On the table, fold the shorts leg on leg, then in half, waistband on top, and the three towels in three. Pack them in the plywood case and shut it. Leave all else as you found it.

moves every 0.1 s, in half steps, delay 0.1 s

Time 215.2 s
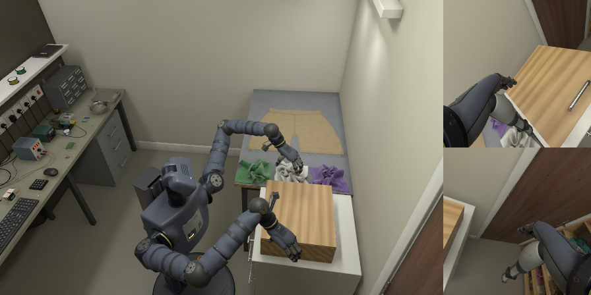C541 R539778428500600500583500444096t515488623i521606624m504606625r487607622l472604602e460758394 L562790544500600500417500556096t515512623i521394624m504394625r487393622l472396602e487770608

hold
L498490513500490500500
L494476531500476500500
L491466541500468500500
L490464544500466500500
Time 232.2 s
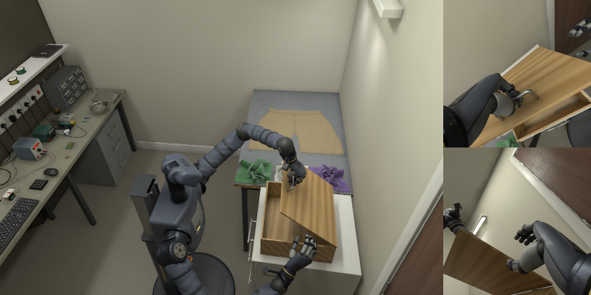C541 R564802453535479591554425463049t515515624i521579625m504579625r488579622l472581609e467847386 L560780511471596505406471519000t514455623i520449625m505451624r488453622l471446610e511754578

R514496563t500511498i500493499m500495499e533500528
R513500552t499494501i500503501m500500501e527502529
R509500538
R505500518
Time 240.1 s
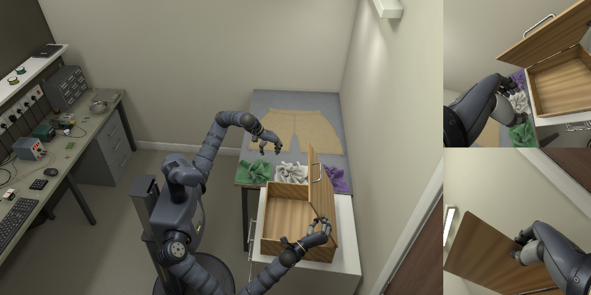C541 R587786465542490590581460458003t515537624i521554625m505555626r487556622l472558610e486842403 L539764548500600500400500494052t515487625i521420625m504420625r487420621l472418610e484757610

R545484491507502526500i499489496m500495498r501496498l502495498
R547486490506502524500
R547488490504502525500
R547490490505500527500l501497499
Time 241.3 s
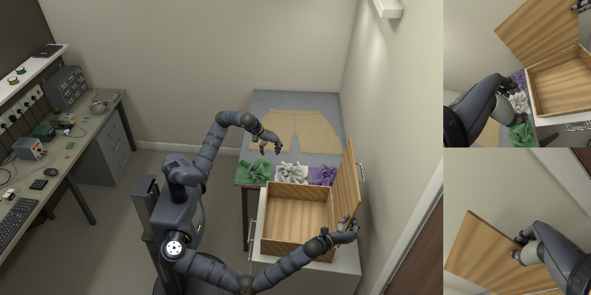C541 R613782460544501590590506456003t515537624i522555626m504555626r488556621l473558609e501819410 L539764548500600500400500494052t515487625i521420625m504420625r487420621l472418610e484757610

hold
Rt503524490m500495498r501497499
R502500499499500503500t501512496i499494498m500498499r500499499l500499500
R504500498500500504500t500499500i500501500m500501500r499500500l500501500
R505500497500500504500t500498500i500502500m500502500r500501500l500502500
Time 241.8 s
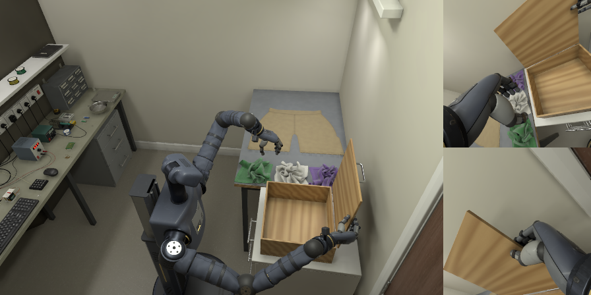C541 R614782460544502590590507456004t515537624i521556626m504556626r488557621l472559610e501817410 L539764548500600500400500494052t515487625i521420625m504420625r487420621l472418610e484757610

R508500498500500504500t500497500i500503500m500503500r500503500l500503500
R508500498500500504500t500497500i500503500m500504500r500504500
R508500498502500504500t500493500i500508500m500508500r500508500l500507500
R505500497502502504500t500486500i500515499m500513499r500515500l499515500
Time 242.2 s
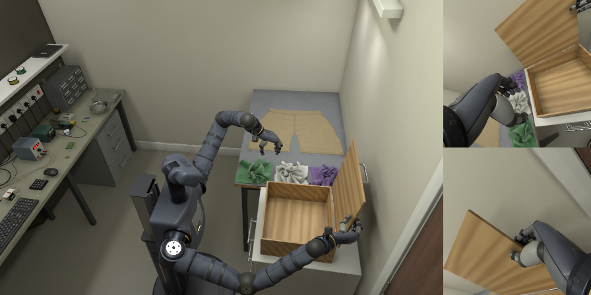C541 R615782459544503590589510456010t515533625i522559626m504559626r487560622l473562610e502816411 L539764548500600500400500494052t515487625i521420625m504420625r487420621l472418610e484757610

R505500497500502504500t500484500i500518499m500513499l499515500
R506500499500500504500i499515499m500512500r500511500l500512499
R508500498500500504500i499510499m500508500r500506500
R508500498502500504500i500501500m500505499
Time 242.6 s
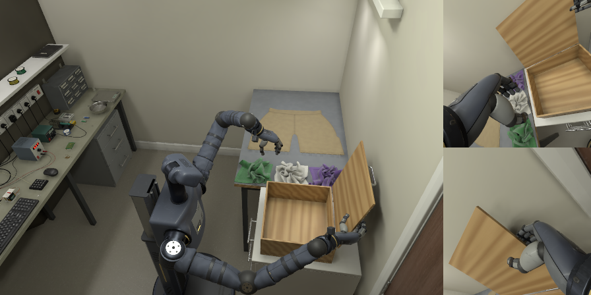C541 R617782459544504590589513456046t515517625i521580625m504577626r487576622l472579609e503813412 L539764548500600500400500494052t515487625i521420625m504420625r487420621l472418610e484757610

R506500499502500504500i500497501m500501500
R506500499500500504500m500499500
R506500499500500504500
R508502498500500504500i500499500
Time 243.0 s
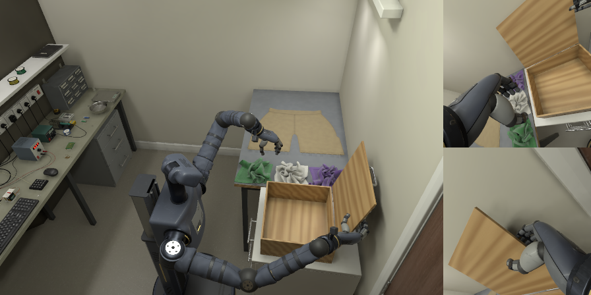C541 R618782459544504590588516456048t515516625i521579626m504579625r487578622l472580609e504812413 L539764548500600500400500494052t515487625i521420625m504420625r487420621l472418610e484757610

R508502498
R504500498501500502500
hold
hold
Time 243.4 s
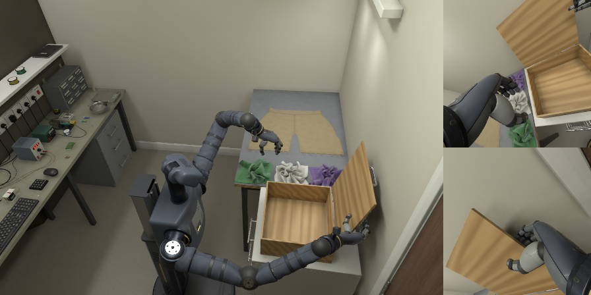C541 R620783458544505590588518456047t515515625i521578626m504578625r487578622l472580609e504810414 L539764548500600500400500494052t515487625i521420625m504420625r487420621l472418610e484757610

R497500477t500498500i500502500m500502500r500503500l500502500
R492500452499500498500
R482500430496500497500
R471498422494498497500
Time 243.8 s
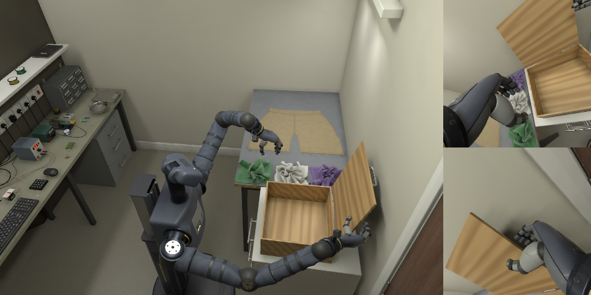C541 R619783454544505590588518456050t515514625i521579626m504580625r487580622l472582609e503810412 L539764549500600500400500494052t515487625i521420625m504420625r487420621l472418610e484757610

R463494427484492495500
R455490442475486491500
R450488454470484491500
R448488462468486492500
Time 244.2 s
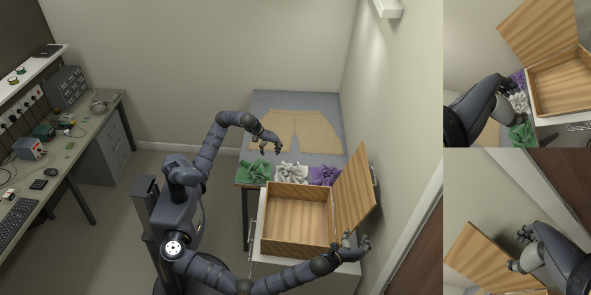C541 R610782437538516591591507460051t515514625i521580626m504580625r487581622l472582609e497812398 L539764548500600500400500494052t515487625i521420625m504420625r487420621l472418610e484757610

R443484467468486492500
R441484471468484492500
R439484476468484492500
R437482480468484492500e476494468
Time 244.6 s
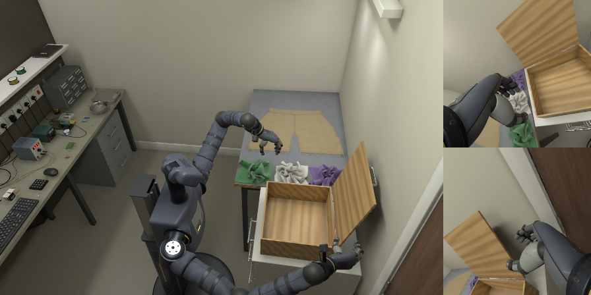C541 R597779430530535589595493470051t515514625i521580626m504580625r487581622l472582609e492810389 L539764548500600500400500494052t515487625i521420625m504420625r487420621l472418610e484757610

R436482483468486492500
R436484483468486492500
R434484483468484492500
R431484483468484492500
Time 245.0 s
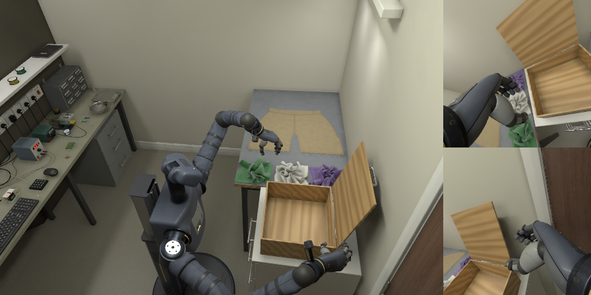C541 R585777427525552582597483481051t515514625i521580626m504580625r487581622l472582609e488808384 L539764548500600500400500494052t515487625i521420625m504420625r487420621l472418610e484757610

R433486482469486494500
R432486480469490497500
R432486480471500505500
R430488481472508511500
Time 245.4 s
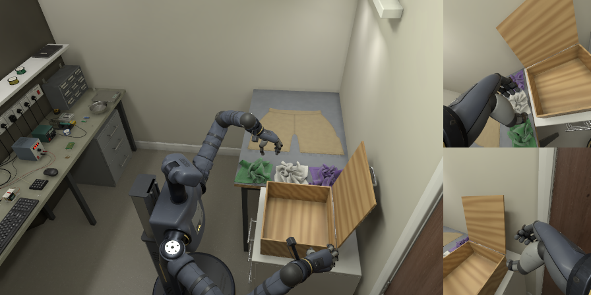C541 R570774422521569570597475496051t515514625i521580626m504580625r487581622l472582609e481805376 L539764548500600500400500494052t515487625i521420625m504420625r487420621l472418610e484757610

R429488482472512515500
R427488483470514516500
R427488483470514516500
R426490486470514516500
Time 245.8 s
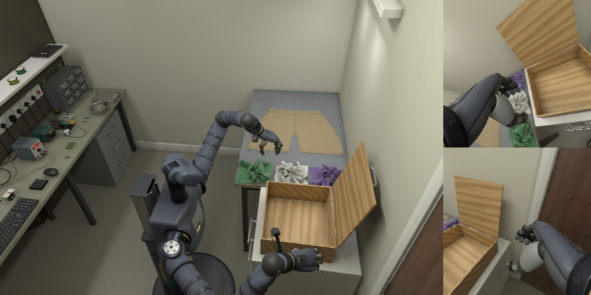C541 R553772416518585549598484491051t515514625i521580626m504580625r487581622l472582609e473795369 L539764548500600500400500494052t515487625i521420625m504420625r487420621l472418610e484757610

R424490486470514516500
R423490487472512515500 L500500500
R421490488472512515500e474458489
R421492488470512516500e461444487
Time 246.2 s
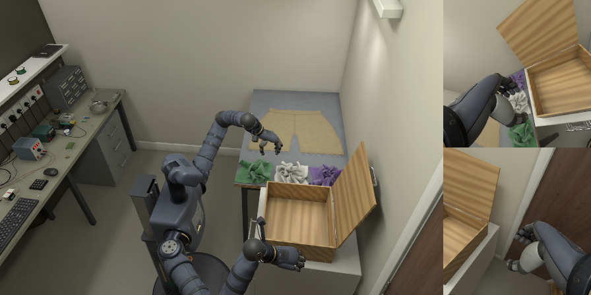C541 R536771412512595528598493483051t515514625i521580626m504580625r487581622l472582609e467787367 L539764548500600500400500494052t515487625i521420625m504420625r487420621l472418610e484757610

R419492489470512516500e455440488
R421492488472514515500e457446492
R436494491477512512500e466456496
R454496495484506509500e474468498
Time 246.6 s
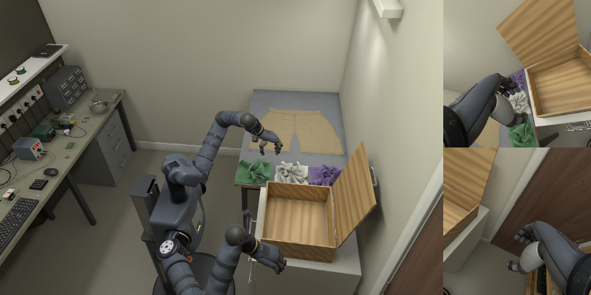C541 R520770409504600508597498475051t515514625i521580626m504580625r487581622l472582609e460778365 L539764548500600500400500494052t515487625i521420625m504420625r487420621l472418610e484757610

R476498497491502505500e486484499
Re496494500
hold
hold
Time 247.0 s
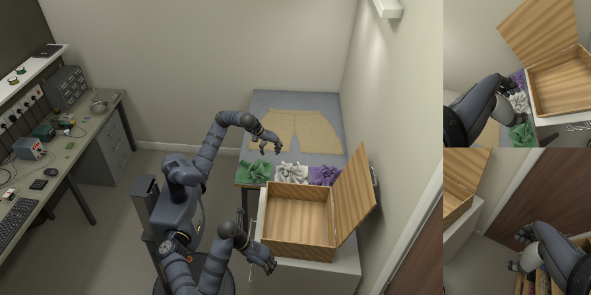C541 R514769408501600500596499472051t515514625i521580626m504580625r487581622l472582609e456773364 L539764548500600500400500494052t515487625i521420625m504420625r487420621l472418610e484757610

hold
hold
hold
L501498502501500497500
L504496503500502496500
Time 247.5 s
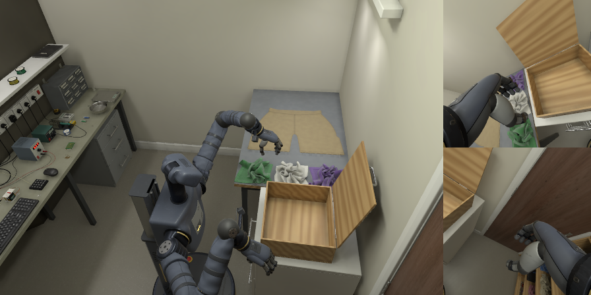C541 R514769408500600500596500472051t515514625i521580626m504580625r487581622l472582609e456773364 L539764548500600500400500494052t515487625i521420625m504420625r487420621l472418610e484757610

L505494502501504493500
L509492504501506490500e487496505
L510488506504508486500e480494509
L511484508505510484500e480498509
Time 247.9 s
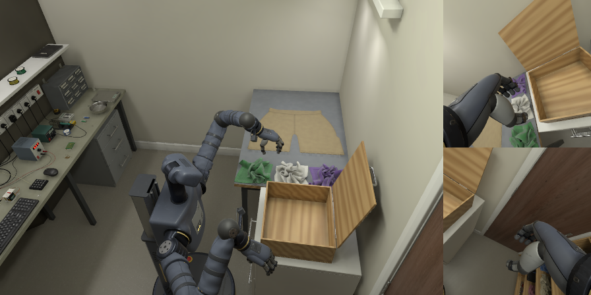C541 R514769408500600500596500472051t515514625i521580626m504580625r487581622l472582609e456773364 L542762549508600501400508498052t515487625i521420625m504420625r487420621l472418610e482756611

L515482510506512481500e479500511
L517480511506514478500e475502513
L518476513509514475500e472502515
L518472516512516471500e470506516
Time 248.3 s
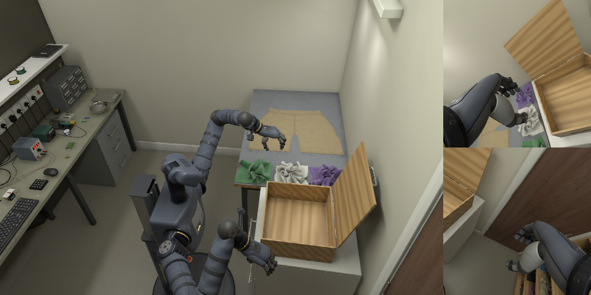C541 R514769408500600500596500472051t515514625i521580626m504580625r487581622l472582609e456773364 L546758552524597505403523509052t515487625i521420625m504420625r487420621l472418610e477756613

L518468516512518468500e468506517
L516466516515520465500e467510518
L515462519518520463500e465512519
L512460518520520462500e465514519
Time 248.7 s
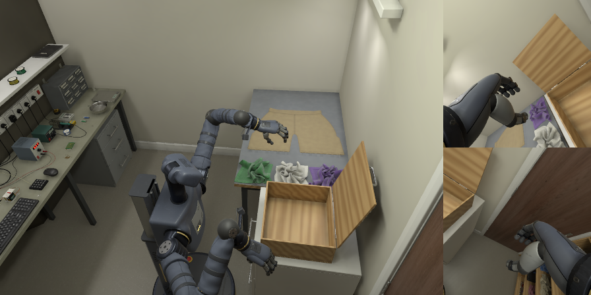C541 R514769408500600500596500472051t515514625i521580626m504580625r487581622l472582609e456773364 L551750556549587511415545526052t515487625i521420625m504420625r487420621l472418610e469758617

L511458517524522460500e466518521
L507456517526522456500e466524521
L503454514529522452500e466526521
L500452512534522450500e468530520
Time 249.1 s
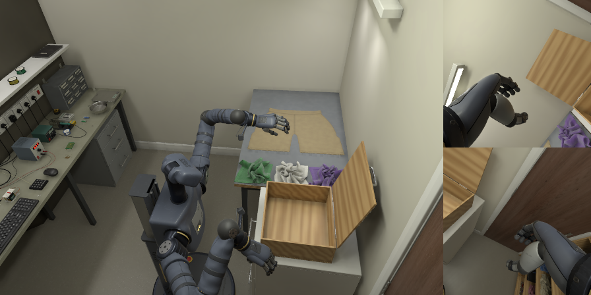C541 R514769408500600500596500472051t515514625i521580626m504580625r487581622l472582609e456773364 L553739559576564516438561549052t515487625i521420625m504420625r487420621l472418610e462763622

L496450509540520444500e472534520
L495448507549518439500e477534517
L497448506559514432500e482536517
L498456505568508429500e485536515
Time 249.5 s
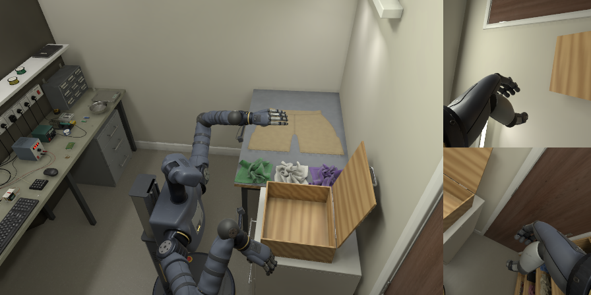C541 R514769408500600500596500472051t515514625i521580626m504580625r487581622l472582609e456773364 L553726561597517519475557578052t515487625i521420625m504420625r487419621l472418610e456770625

L499468498572500431500e492530511
L499480494573496433500e498526508
L494490489575494437500e499526507
L489498483575492437500e499526507
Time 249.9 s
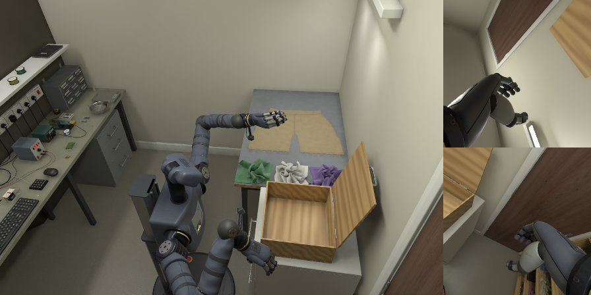C541 R514769408500600500596500472051t515514625i521580626m504580625r487581622l472582609e456773364 L553720561592465515492520598052t515487625i521420625m504420625r487419621l472418610e455775627

L480506477576494434500
L471514468577496433500
L461522462579498427500
L454530452578500426500
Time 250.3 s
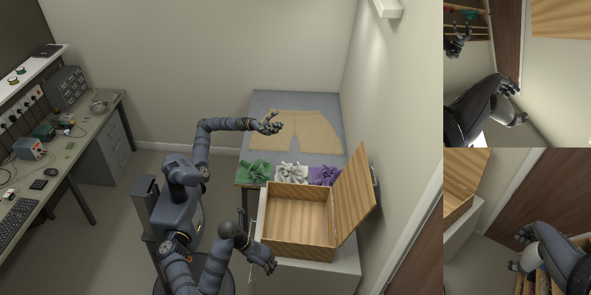C541 R514769408500600500596500472051t515514625i521580626m504580625r487581622l472582609e456773364 L545721552558421479482463591052t515487625i521420625m504420625r487419621l472418610e457784629

L451538447574504426500
L452548442571506430500e534538500
L456558440569508431500e542536498
L463568440569510431500e542528493
